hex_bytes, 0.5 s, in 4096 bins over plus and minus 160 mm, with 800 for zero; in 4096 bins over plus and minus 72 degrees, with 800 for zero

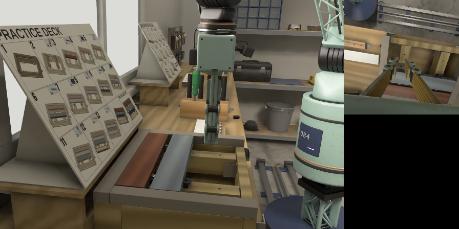R 105 268 767, 1 100 2, -12 2 -99, 23. Base. Camera 388, 1 28 96, 100 -3 0

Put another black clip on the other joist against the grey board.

7F082B8E980780280FFF9800800800
